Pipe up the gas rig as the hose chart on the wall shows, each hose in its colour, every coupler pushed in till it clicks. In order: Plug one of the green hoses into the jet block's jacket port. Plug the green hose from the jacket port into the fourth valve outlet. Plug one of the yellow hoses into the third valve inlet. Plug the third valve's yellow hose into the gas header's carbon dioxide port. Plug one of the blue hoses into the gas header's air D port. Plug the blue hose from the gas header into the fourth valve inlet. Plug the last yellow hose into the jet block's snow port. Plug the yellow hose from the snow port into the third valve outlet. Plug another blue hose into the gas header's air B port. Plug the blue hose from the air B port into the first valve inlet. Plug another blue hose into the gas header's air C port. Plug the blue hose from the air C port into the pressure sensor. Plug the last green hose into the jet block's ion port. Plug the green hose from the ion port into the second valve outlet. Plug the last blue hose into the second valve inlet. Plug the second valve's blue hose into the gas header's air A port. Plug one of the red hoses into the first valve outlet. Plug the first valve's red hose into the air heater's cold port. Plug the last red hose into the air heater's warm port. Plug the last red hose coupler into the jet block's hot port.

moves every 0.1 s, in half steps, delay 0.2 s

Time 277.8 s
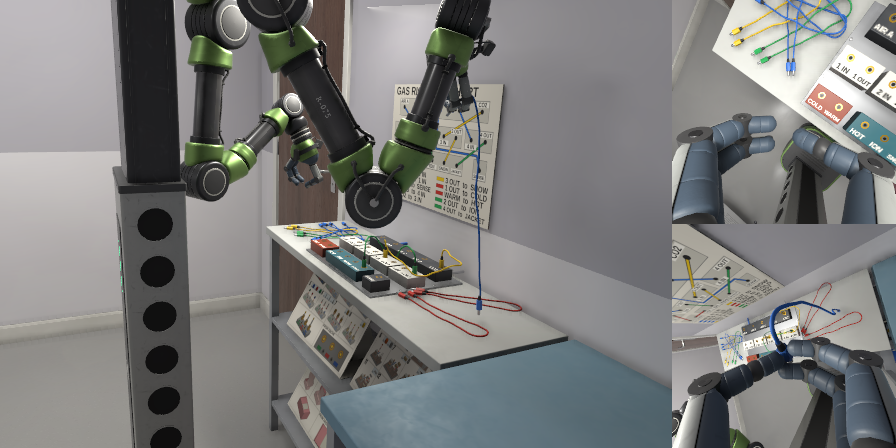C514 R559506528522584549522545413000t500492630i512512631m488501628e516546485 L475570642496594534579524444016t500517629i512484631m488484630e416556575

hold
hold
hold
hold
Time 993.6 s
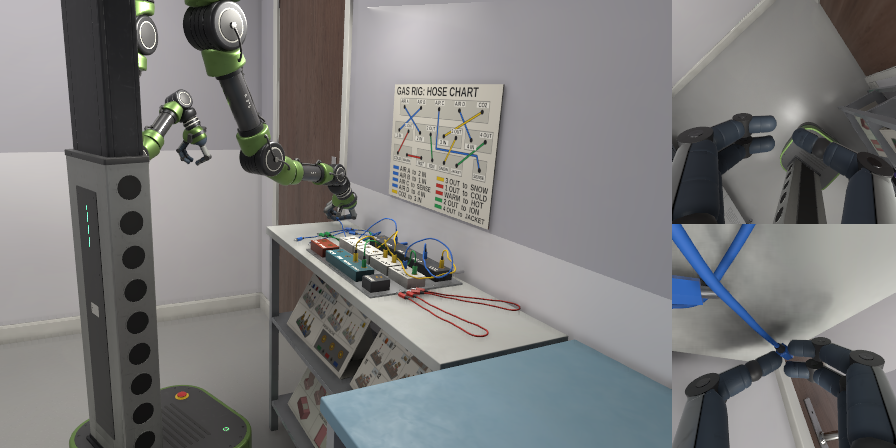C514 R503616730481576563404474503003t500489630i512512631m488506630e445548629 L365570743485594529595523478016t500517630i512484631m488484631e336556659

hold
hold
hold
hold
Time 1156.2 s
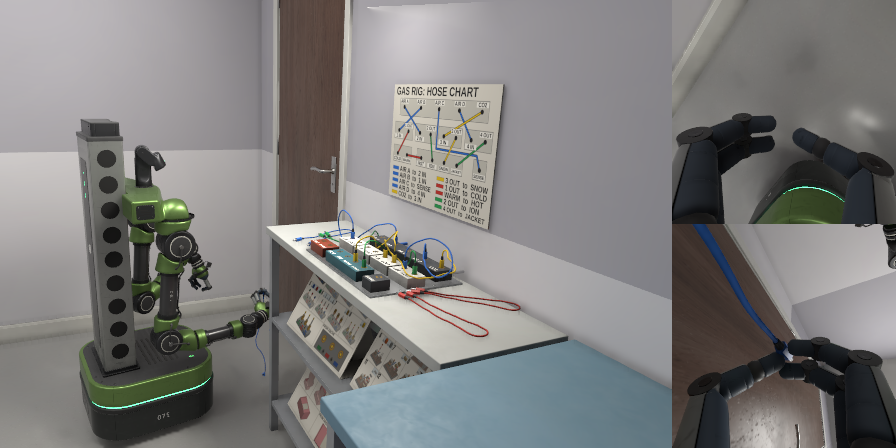C514 R423723811489456589411465472000t500492629i512512632m488502628e343733707 L334747870491594533587524456016t500517630i512484631m488484630e286733795

R501472498e498472499 L500474500e498472499
R501464498e500464500 L500466500e498464499
R501456498e500458500 L500458500e498458499
R500448500e498452499 L500450500e500452500
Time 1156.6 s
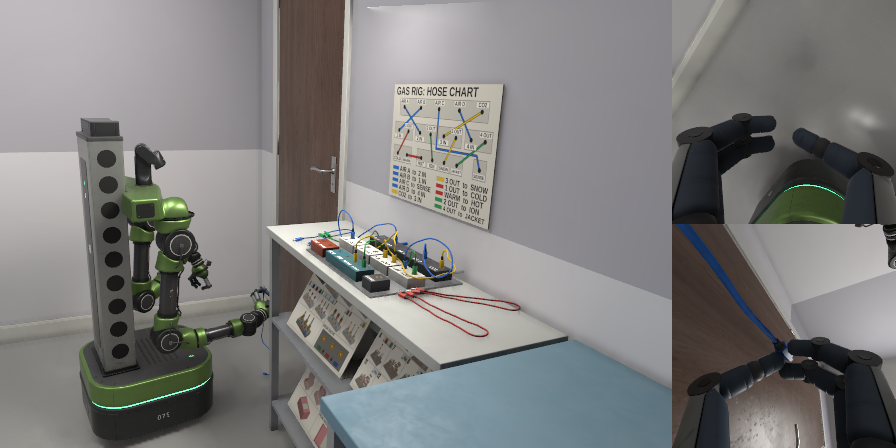C514 R423720811489456589411465472000t500492629i512512632m488501628e343731707 L334745870491594533587524456016t500517630i512484631m488484630e286731795

R498442499e498448499 L498442499e501448503
R498434499e498446499 L498434499e504446506
R498436499e498444499 L498434499e503446504
R500438500e498444499 L500438500e503444504
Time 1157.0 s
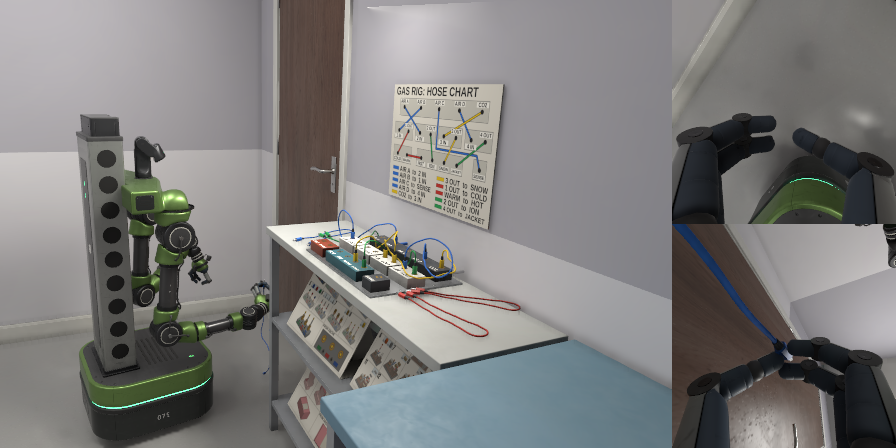C514 R423712811489456589411465472000t500491629i512512632m488501627e343724707 L334737870491594533587524456016t500517630i512484631m488484630e286724795

R500440500e500444500 L501440498e501444503
R500442500e500444500 L501442498e500444500
R500442500e498444499 L500442500e500444500
R498442499e498444499 L498444499e500444500
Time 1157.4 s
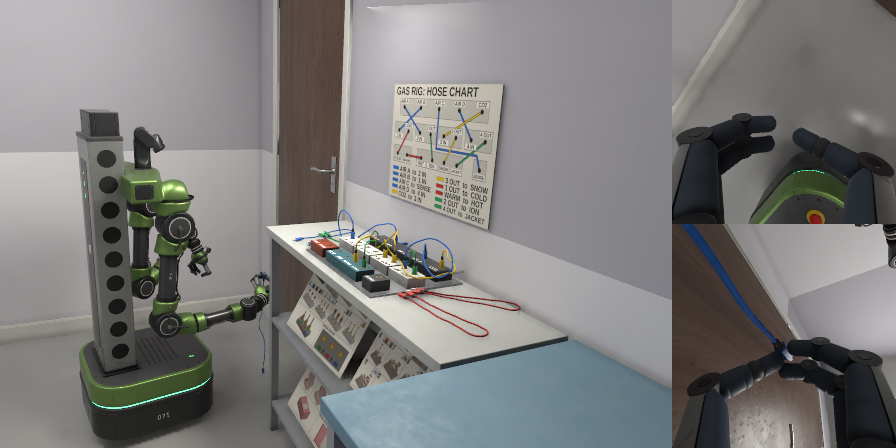C514 R423701811489456589411465472000t500491629i512512632m488501627e343712707 L334725870491594533587524456016t500517630i512484631m488484630e286712796

R498446499e498444499 L498446499e500444500
R498444499e498444499 L498444499e500446500
R500446500e500444500 L500446500e500444500
R500442500e500444500 L500444500e500444500
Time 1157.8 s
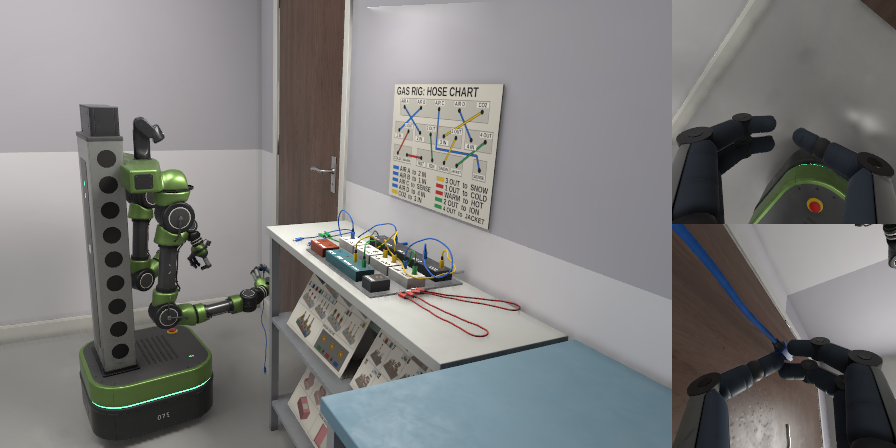C514 R423693811489456589411465472000t500491629i512512632m488501627e343706707 L334717870491594533587524456016t500517630i512484631m488484630e286706796

R500444500e500444500 L500444500e500444500
R498442499e498444499 L498442499e500444500
R498442499e498444499 L498442499e500444500
R498444499e498444499 L498444499e500444500
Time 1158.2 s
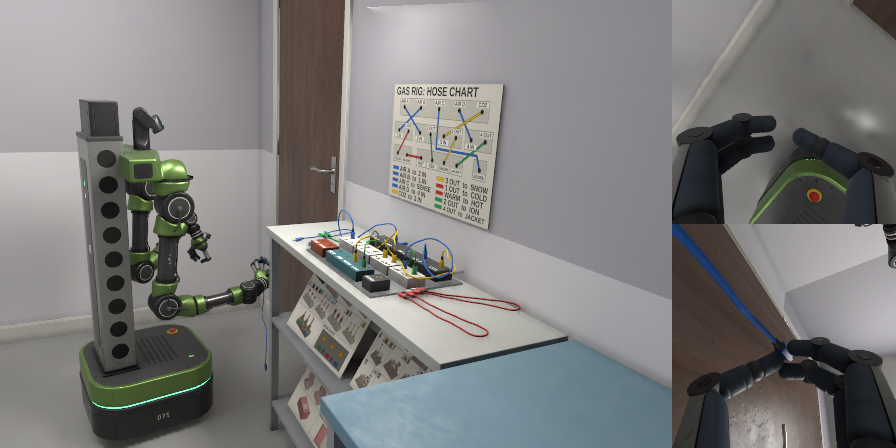C514 R423683811489456589411465472000t500491629i512512632m488501627e343694707 L334707870491594533587524456016t500517630i512484631m488484630e286694796

R498442499e498444499 L500442500e500444500
R500442500e498444499 L500444500e500444500
R500442500e500444500 L500444500e500444500
R500442500e500444500 L499442497e500444500
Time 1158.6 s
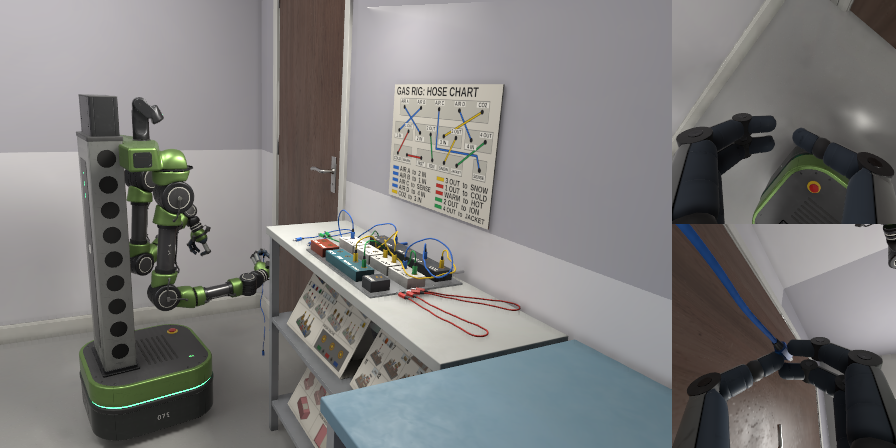C514 R423675811489456589411465472000t500491629i512512632m488501627e343687707 L334699870491594533587524456016t500517630i512484631m488484630e286687796

R499444497e498444499 L499442497e500444500
R499444497e498444499 L499444497e498444499
R499442497e498444499 L498444499e500444500
R498444499e498444499 L498446499e500444500
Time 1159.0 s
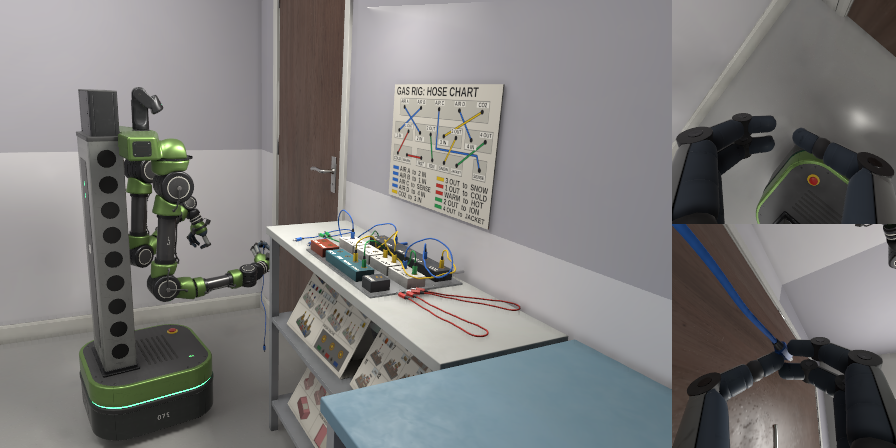C514 R423666811489456589411465472000t500491629i512512632m488501627e343678707 L334690870491594533587524456016t500517630i512484631m488484630e286678796

R498442499e498444499 L498442499e500444500
R498442499e498444499 L500442500e502444501
R500442500e500444500 L500442500e502444501
R500442500e500444500 L500442500e502444501
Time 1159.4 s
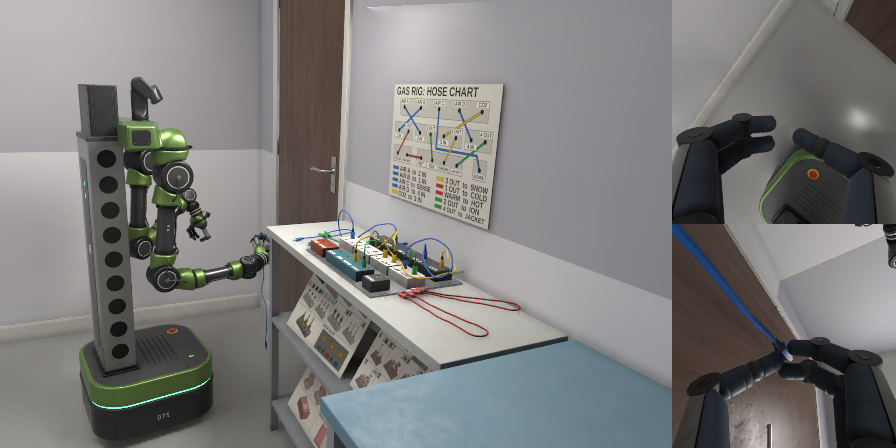C514 R423655811489456589411465472000t500491629i512512632m488501627e343667707 L334680870491594533587524456016t500517630i512484631m488484630e286667796

R500444500e500444500 L498444499e500444500
R498444499e498444499 L498444499e498444499
R498444499e498444499 L498444499e500444500
R498442499e498444499 L498444499e500444500
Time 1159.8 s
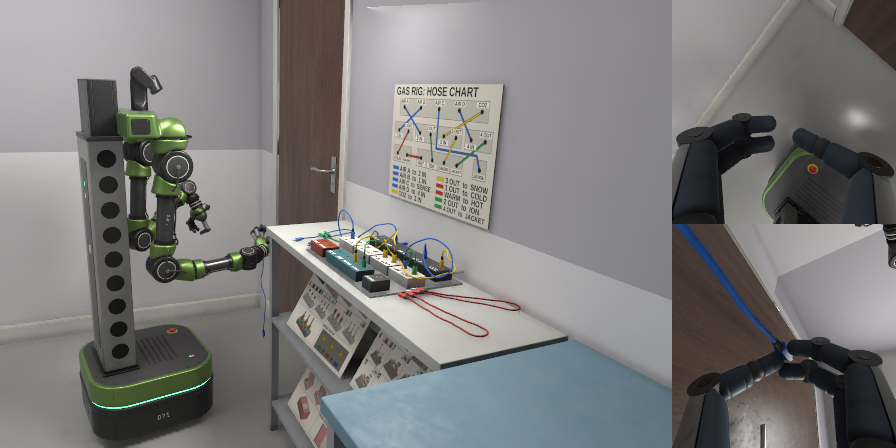C514 R423646811489456589411465472000t500491629i512512632m488501627e343658707 L334671870491594533587524456016t500517630i512484631m488484630e286658796

R498444499e498444499 L498444499e500444500
R498444499e498444499 L498444499e500444500
R498444499e498444499 L499444497e500444500
R498442499e498444499 L499444497e500444500
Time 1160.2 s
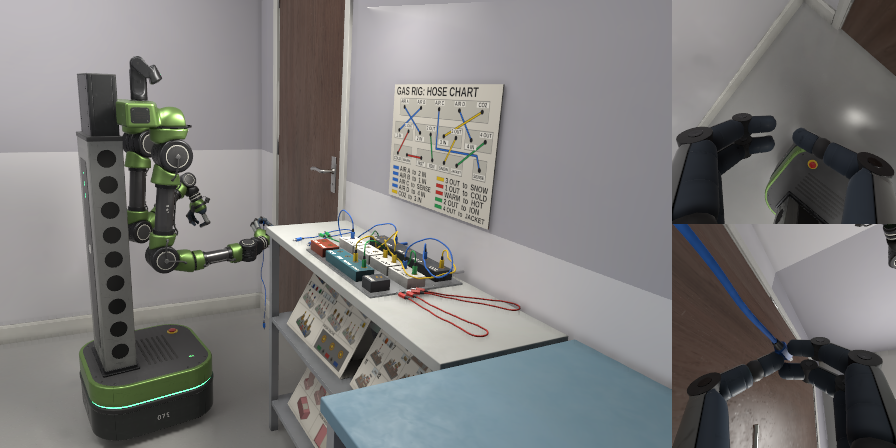C514 R423638811489456589411465472000t500491629i512512632m488501627e343651707 L334663870491594533587524456016t500517630i512484631m488484630e286651796

R499444497e500444500 L498446499e498444499
R499450497e500444500 L500450500e497444496
R499458497e500446500 L500458500e496446494
R500466500e500458500 L498466499e496456494
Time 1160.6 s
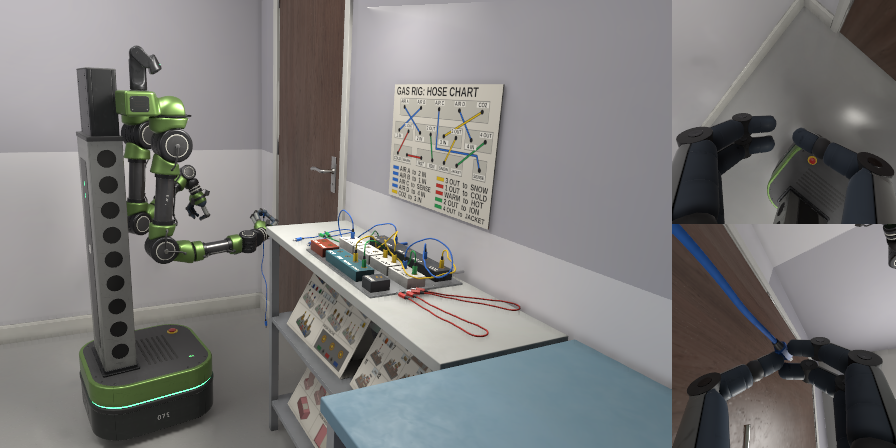C514 R423628811489456589411465472000t500491629i512512632m488501627e343639707 L334653870491594533587524456016t500517630i512484631m488484630e286639796

R500476500e500472500 L498476499e497470496
R498484499e500484500 L498484499e498484499
R498490499
hold
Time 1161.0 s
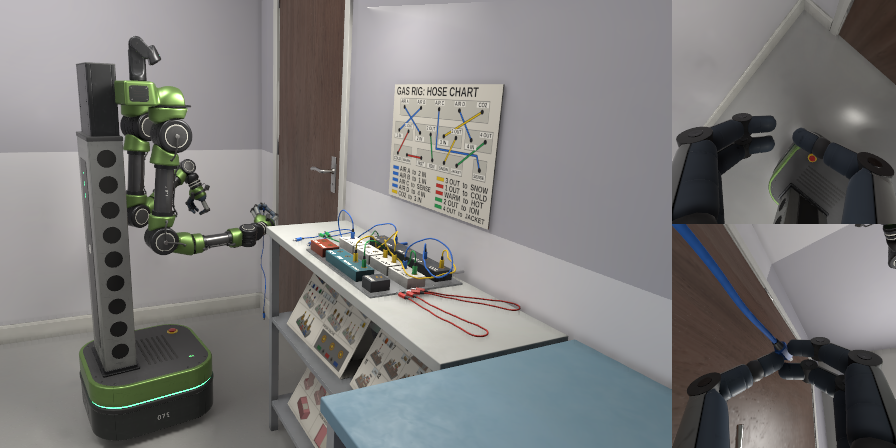C514 R423624811489456589411465472000t500491629i512512632m488501627e343634707 L334648870491594533587524456016t500517630i512484631m488484630e286634795

hold
hold
hold
R498494499 L499494497
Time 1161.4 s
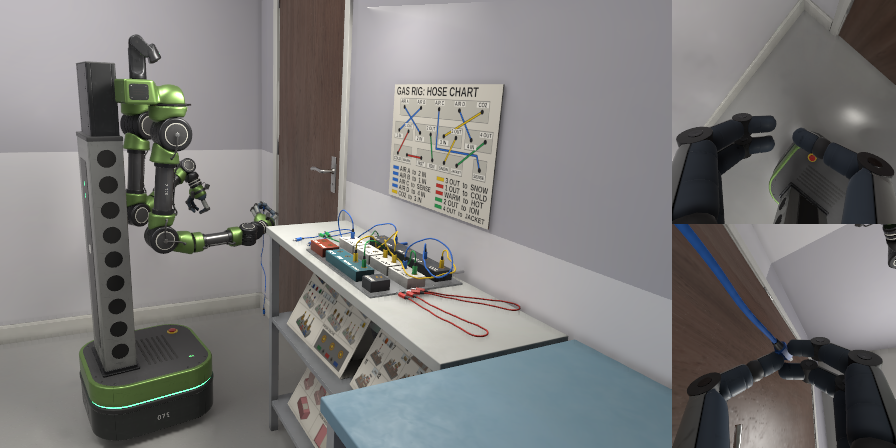C514 R423623811489456589411465472000t500491629i512512632m488501627e343633707 L334647870491594533587524456016t500517630i512484631m488484630e286633795

R498486499e498490499 L499486497e500490500
R498476499e498478499 L498476499e500478500
R498466499e498466499 L498466499e500466500
R498458499e498456499 L498458499e500456500
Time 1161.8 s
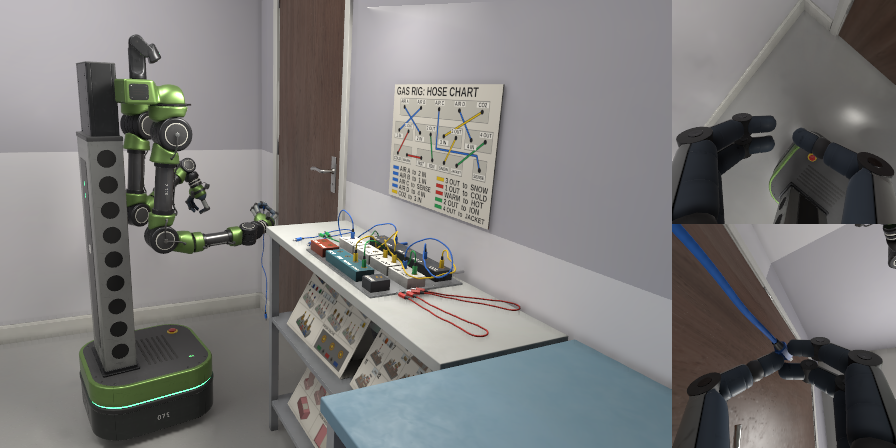C514 R423622811489456589411465472000t500491629i512512632m488501627e343633707 L334646870491594533587524456016t500517630i512484631m488484630e286633795

R498448499e498450499 L498448499e500450500
R499438497e498446499 L498438499e503446504
R499430497e498444499 L498432499e504446506
R499432497e498444499 L498432499e504446506
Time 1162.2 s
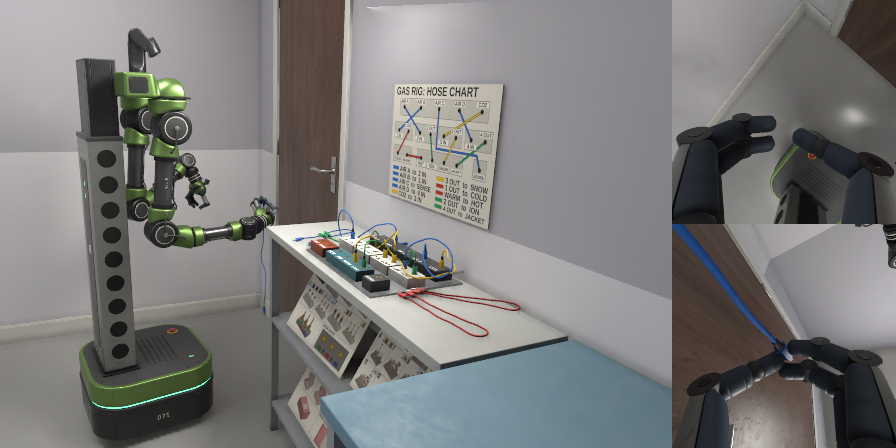C514 R423616811489456589411465472000t500491629i512512632m488501627e343627707 L334640870491594533587524456016t500517630i512484631m488484630e286627795

R498438499e498444499 L498438499e503446504
R498442499e500446500 L500442500e501446503
R498444499e500446500 L501444498e500446500
R498446499e500446500 L499446497e500446500
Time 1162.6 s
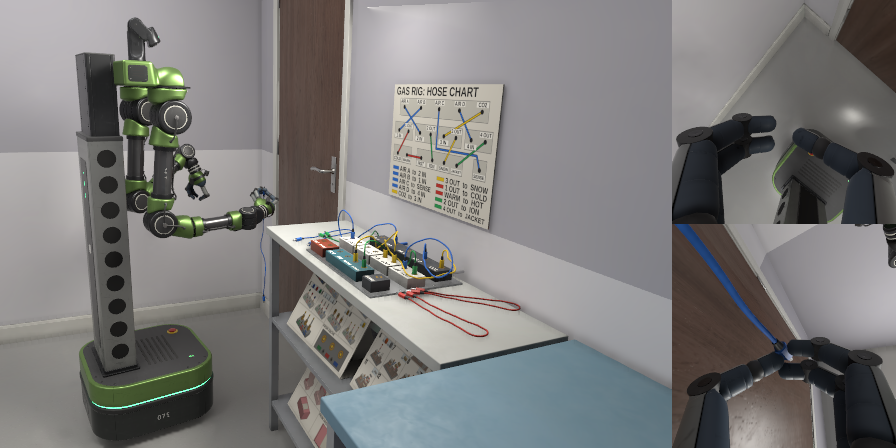C514 R423605811489456589411465472000t500491629i512512632m488501627e343618707 L334629870491594533587524456016t500517630i512484631m488484630e286618796

R498448499e500446500 L498448499e499446497
R498446499e500446500 L498446499e500446500
R498444499e500446500 L498446499e500446500
R498442499e500446500 L498442499e502446501
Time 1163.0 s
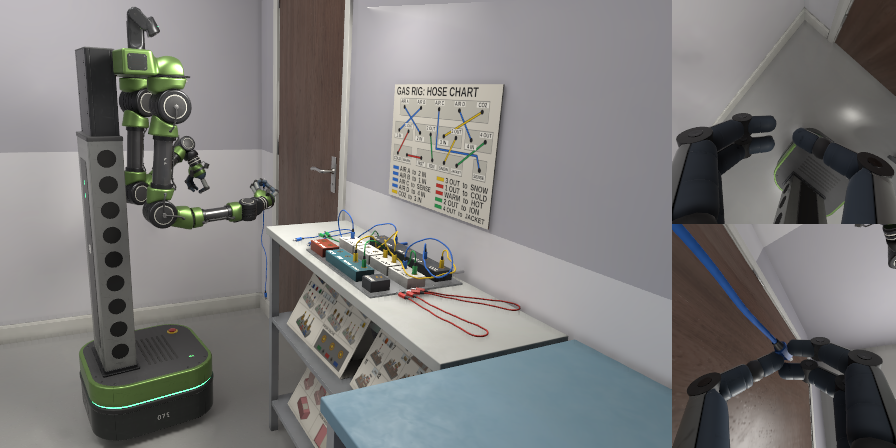C514 R423596811489456589411465472000t500491629i512512632m488501627e343609707 L334621870491594533587524456016t500517630i512484631m488484630e286609796

R498444499e500446500 L498444499e500446500
R498444499e500446500 L498444499e500446500
R499446497e500446500 L499448497e498446499
R499444497e500446500 L499444497e500446500
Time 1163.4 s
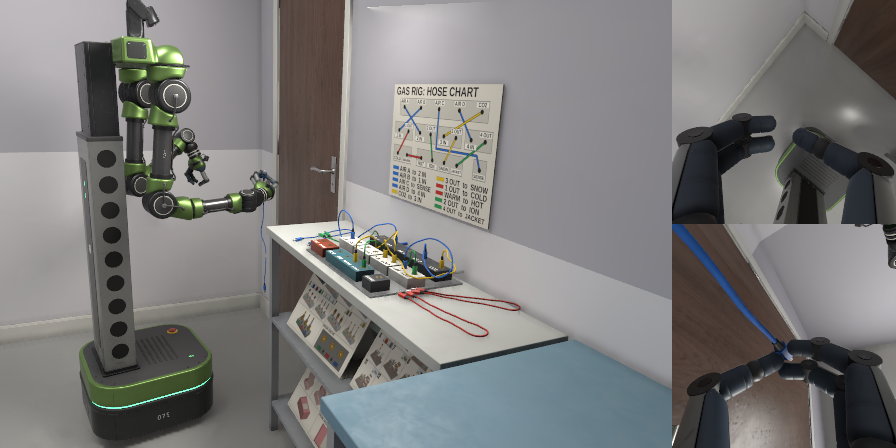C514 R423587811489456589411465472000t500491629i512512632m488501627e343600707 L334612870491594533587524456016t500517630i512484631m488484630e286600796

R499444497e500446500 L499446497e500446500
R498446499e500446500 L498446499e500446500
R498444499e500446500 L498446499e500446500
R498446499e500446500 L498446499e500446500
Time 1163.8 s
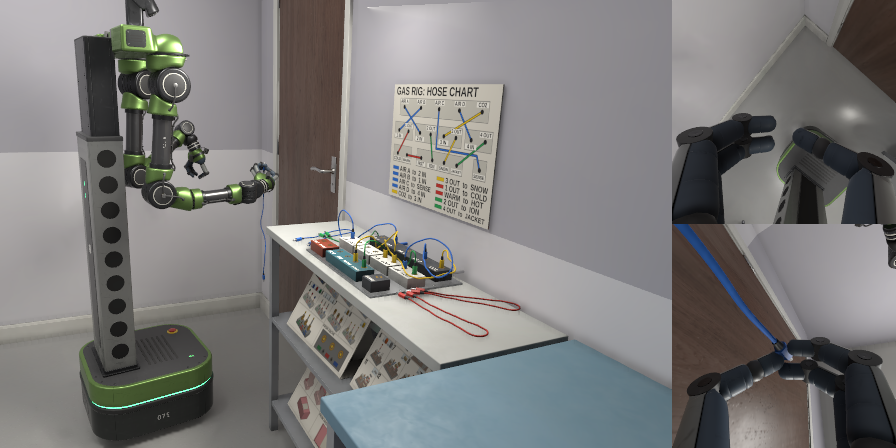C514 R423577811489456589411465472000t500491629i512512632m488501627e343589707 L335602870491594533587524456016t500517630i512484631m488484630e286589796

R498444499e500446500 L498444499e500446500
R498446499e500446500 L498444499e500446500
R498444499e500446500 L498444499e500446500
R498444499e498446499 L498444499e500446500
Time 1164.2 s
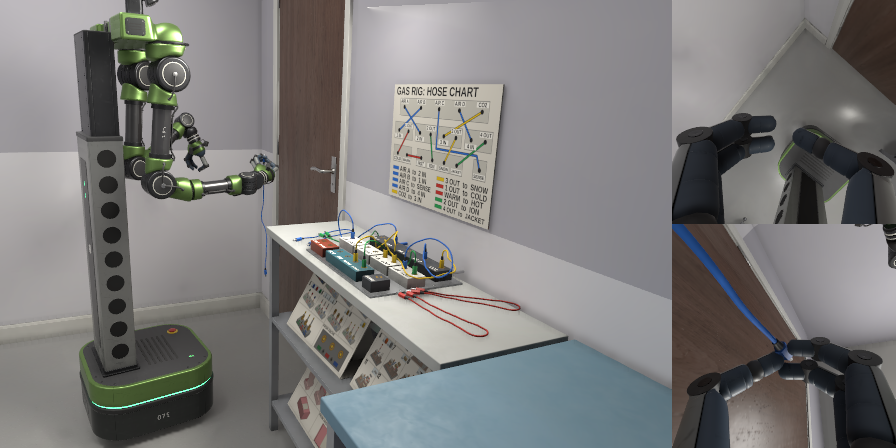C514 R423569811489456589411465472000t500491629i512512632m488501627e343580707 L335593870491594533587524456016t500517630i512484631m488484630e286580796

R498446499e498446499 L498446499e498446499
R498444499e498446499 L498444499e500446500
R499444497e498446499 L499444497e500446500
R499444497e498446499 L499446497e498446499
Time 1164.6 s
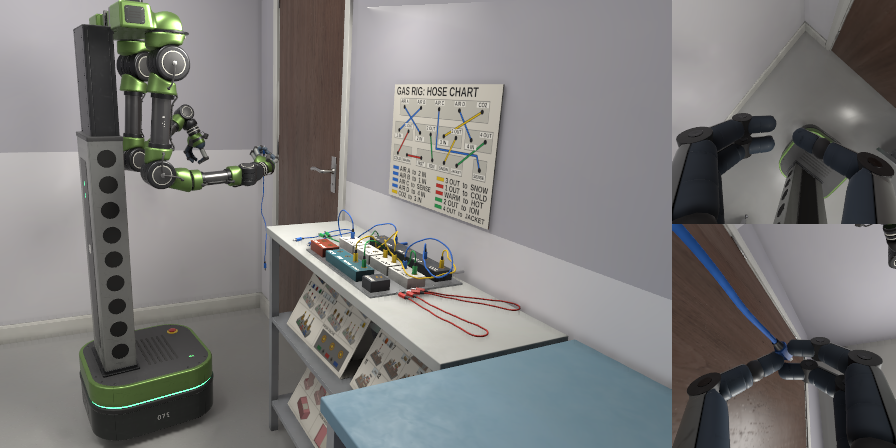C514 R423560811489456589411465472000t500491629i512512632m488501627e343571707 L335584870491594533587524456016t500517630i512484631m488484630e286571796

R499446497e498446499 L499448497e499446497
R498452499e500446500 L498452499e497446496
R498458499e500446500 L498458499e495444493
R498466499e500456500 L498466499e496456494
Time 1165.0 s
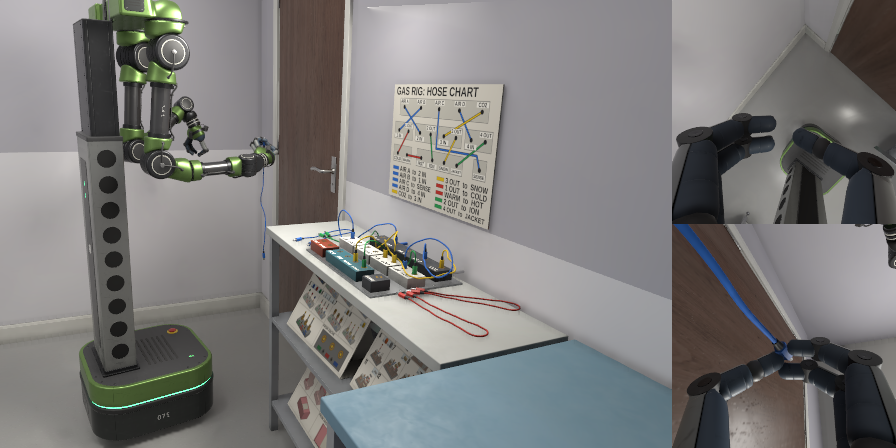C514 R423551811489456589411465472000t500491629i512512632m488501627e343562707 L335576870491594533587524456016t500517630i512484631m488484630e286562796

R498478499e500472500 L498478499e497470496
hold
hold
hold
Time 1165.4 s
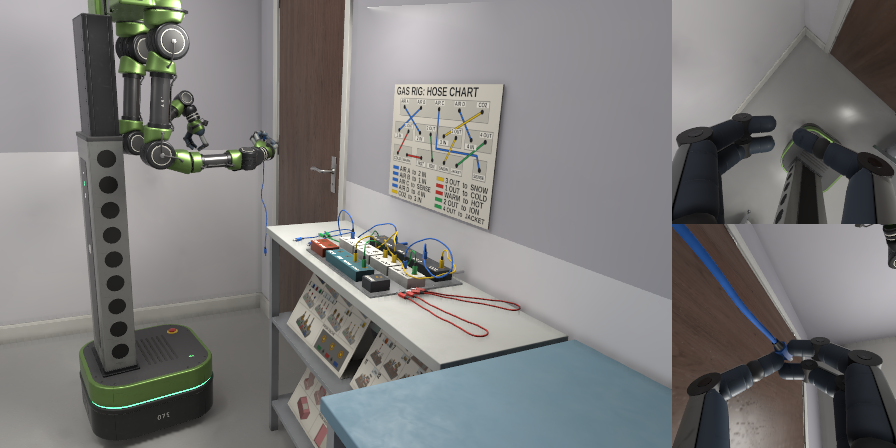C514 R423546811489456589411465472000t500491629i512512632m488501627e343557707 L335571870491594533587524456016t500517630i512484631m488484630e286557795

hold
hold
hold
hold
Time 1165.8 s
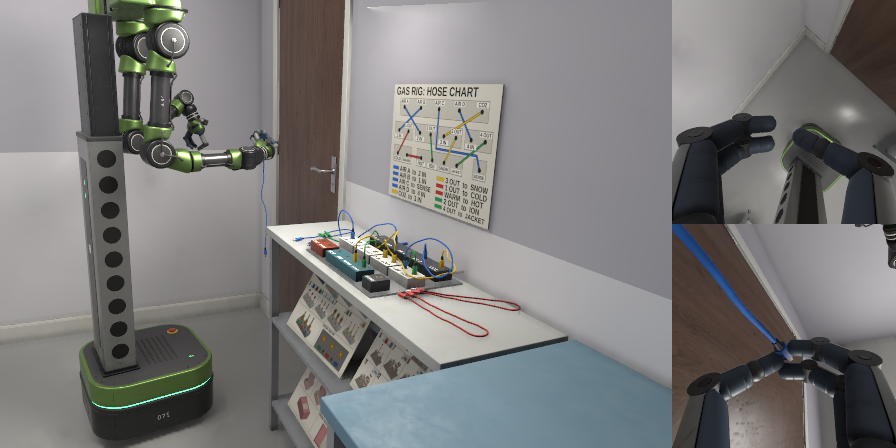C514 R423546811489456589411465472000t500491629i512512632m488501627e343557707 L335570870491594533587524456016t500517630i512484631m488484630e286556795

hold
hold
hold
hold
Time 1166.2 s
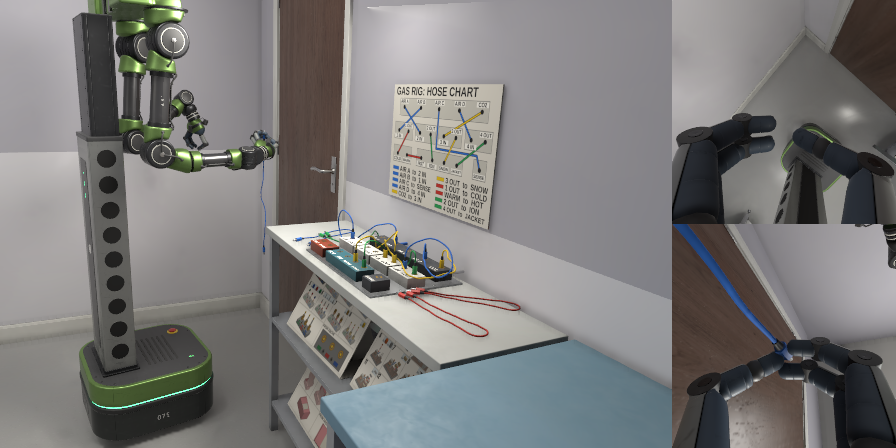C514 R423546811489456589411465472000t500491629i512512632m488501627e343557707 L335570870491594533587524456016t500517630i512484631m488484630e286556795

hold
hold
hold
hold
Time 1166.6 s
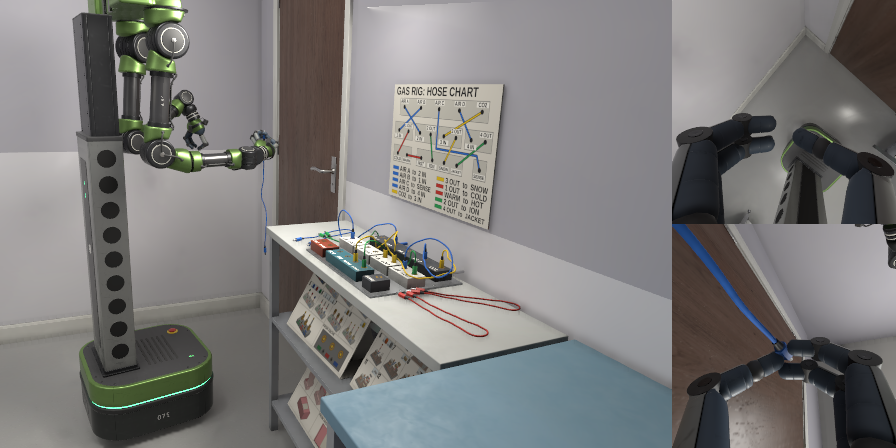C514 R423546811489456589411465472000t500491629i512512632m488501627e343557707 L335570870491594533587524456016t500517630i512484631m488484630e286556795

hold
hold
hold
hold
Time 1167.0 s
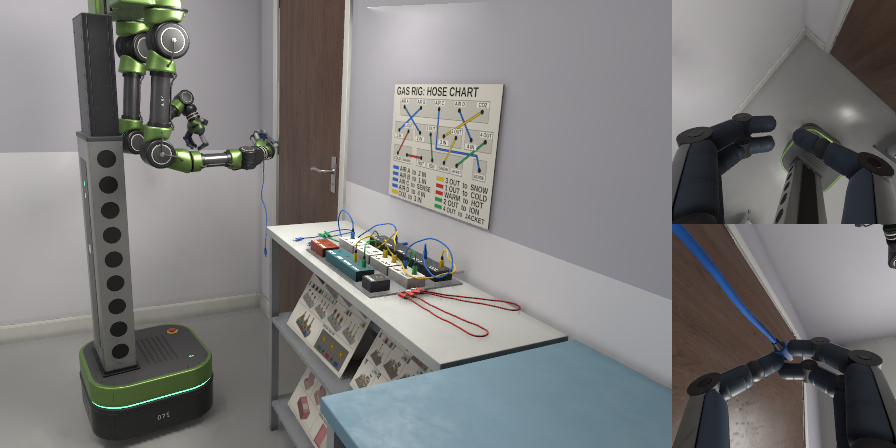C514 R423546811489456589411465472000t500491629i512512632m488501627e343557707 L335570870491594533587524456016t500517630i512484631m488484630e286556795

hold
hold
hold
hold
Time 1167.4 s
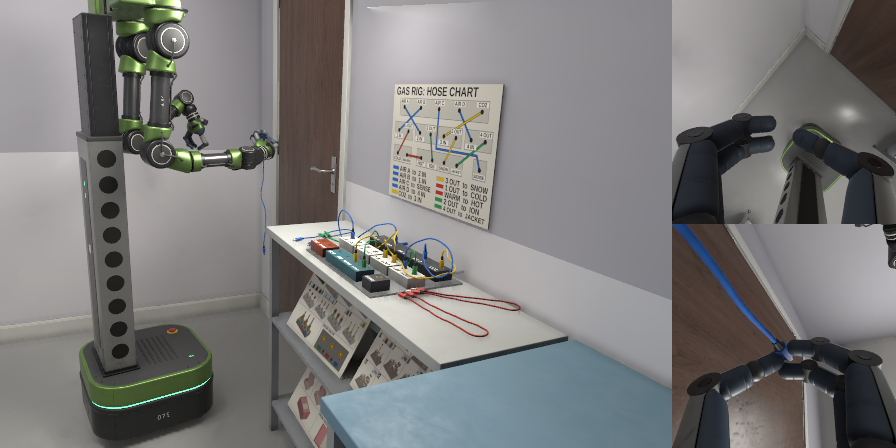C514 R423546811489456589411465472000t500491629i512512632m488501627e343557707 L335570870491594533587524456016t500517630i512484631m488484630e286556795

hold
hold
hold
hold
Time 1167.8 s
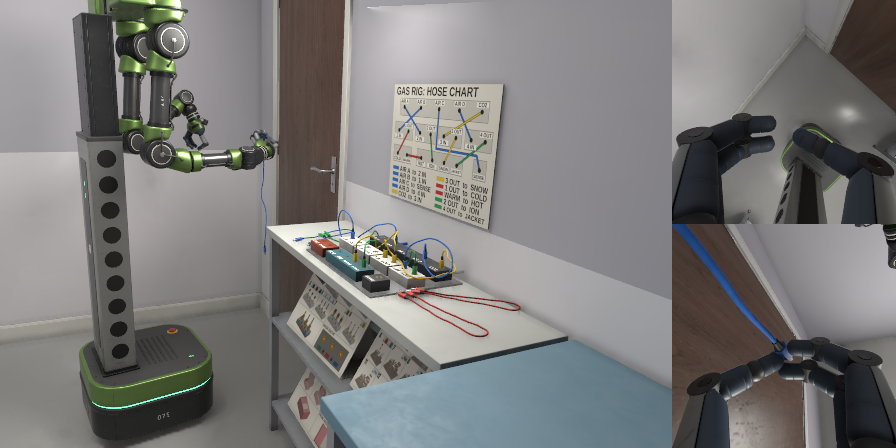C514 R423546811489456589411465472000t500491629i512512632m488501627e343557707 L335570870491594533587524456016t500517630i512484631m488484630e286556795

hold
hold
hold
hold
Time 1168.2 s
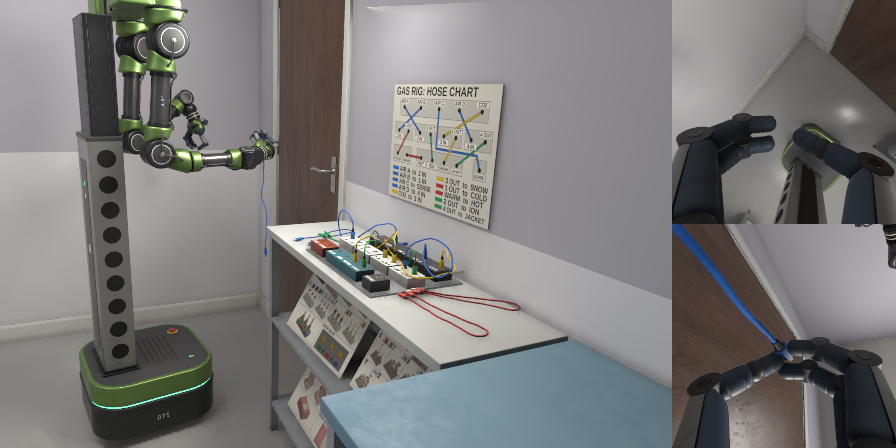C514 R423546811489456589411465472000t500491629i512512632m488501627e343557707 L335570870491594533587524456016t500517630i512484631m488484630e286556795

hold
hold
hold
hold
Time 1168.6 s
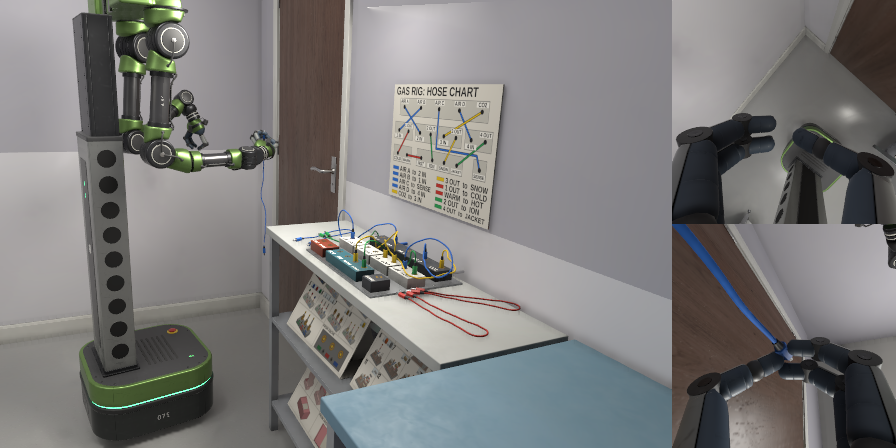C514 R423546811489456589411465472000t500491629i512512632m488501627e343557707 L335570870491594533587524456016t500517630i512484631m488484630e286556795

hold
hold
hold
hold
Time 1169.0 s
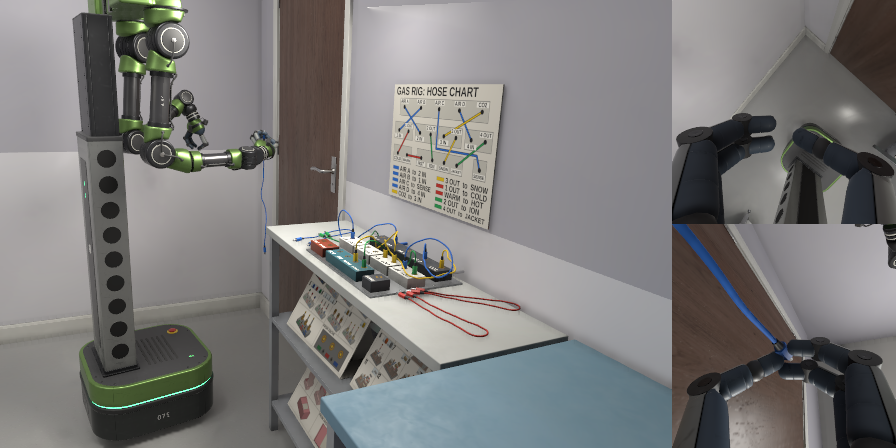C514 R423546811489456589411465472000t500491630i512512632m488501627e343557707 L335570870491594533587524456016t500517630i512484631m488484630e286556795

R499478497500502500500
R502454496
R502426496502504501500
R505410496
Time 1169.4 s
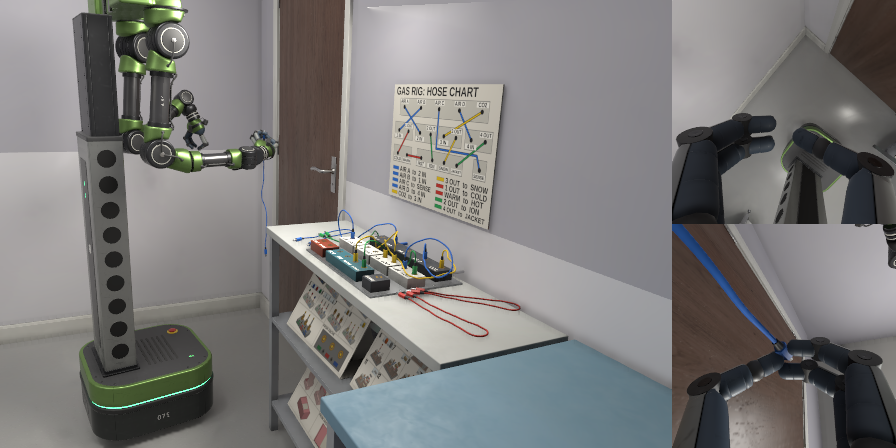C514 R423545811489456589411465472000t500491630i512512632m488501627e343557707 L335570870491594533587524456016t500517630i512484631m488484630e286556795

R505400496503504499500
R505394496503504499500
R506392496504504500500
R505392496504504500500
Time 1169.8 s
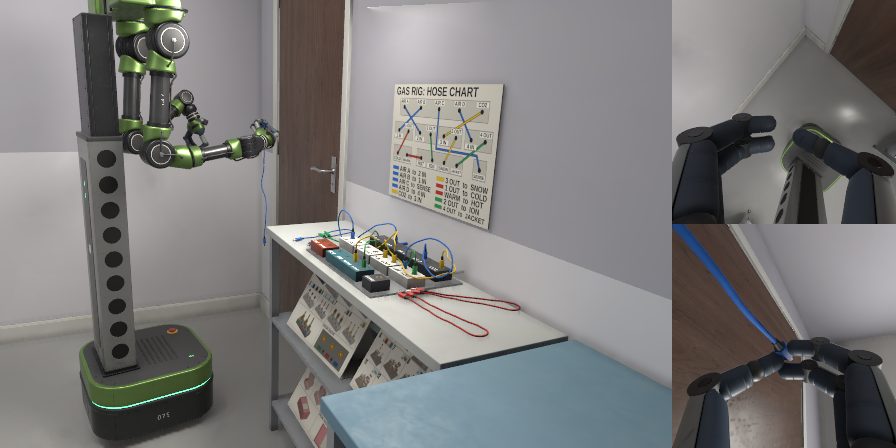C514 R424530811491455589410465473000t500491630i512512632m488501627e343557707 L335570870491594533587524456016t500517630i512484631m488484630e286556795

R506392496504504502500
R505394496502504501500
R506392496502504501500
R505394496503504499500
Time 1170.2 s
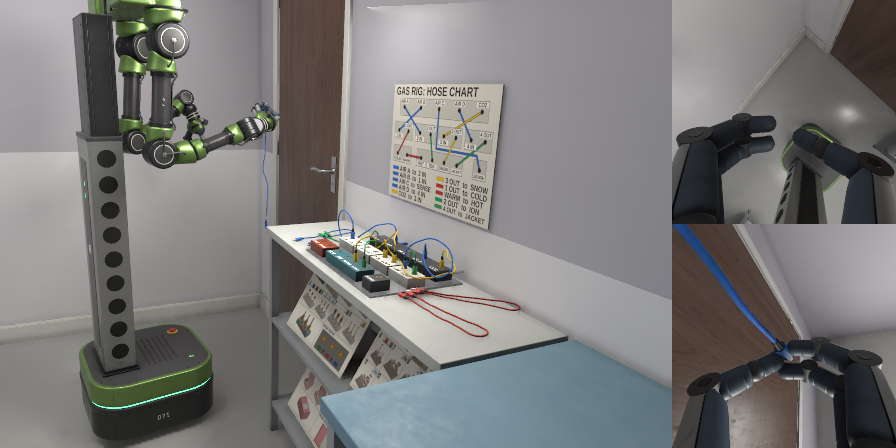C514 R425515811493454588410465475000t500491630i512512632m488501627e345557709 L335570870491594533587524456016t500517630i512484631m488484630e286556795

R505394496504504500500
R505394496504504500500
R505392496504504500500
R505392494502506501500
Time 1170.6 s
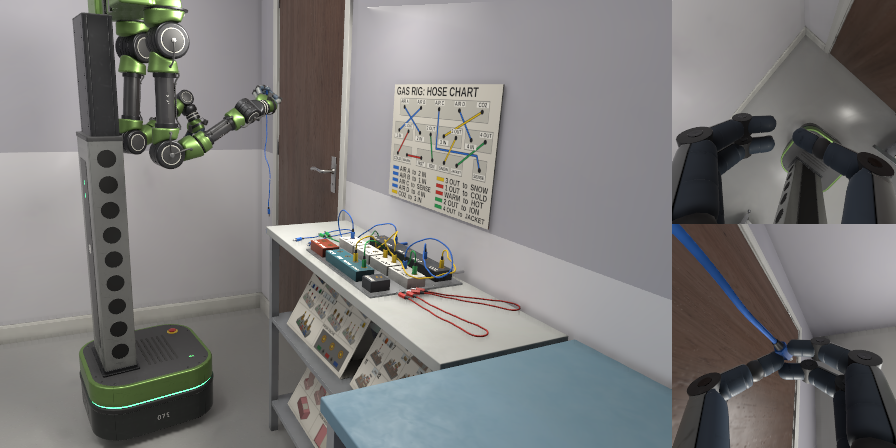C514 R427498810495453588409466476000t500491630i512512632m488501627e351557713 L335570870491594533587524456016t500517630i512484631m488484630e286556795

R505394494502506501500
R505396496
R505410496503504499500
R504428497
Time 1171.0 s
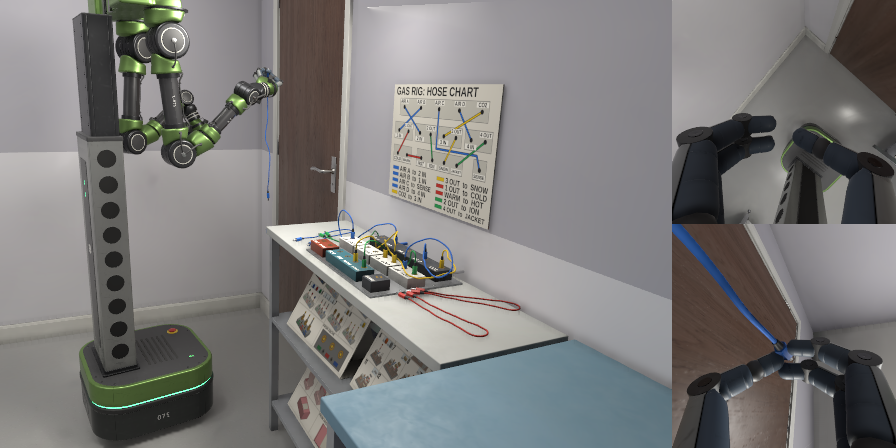C514 R428478810498451587409466479000t500491630i512512632m488501627e362557721 L335570870491594533587524456016t500517630i512484631m488484630e286556795

R502456496
hold
L497498496
hold
